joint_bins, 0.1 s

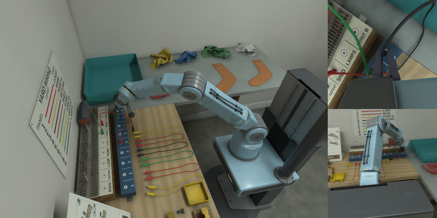R joints 9 46 -25 76 4 32 5, 701 -310 75, 41 -39 -82, -69 -72 0, 10. Torso joints 449. Base. Camera 620 565 865, -15 -71 -69, -98 20 0

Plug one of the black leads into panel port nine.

128 128 128 128 128 127 128 0 128 128 128 128
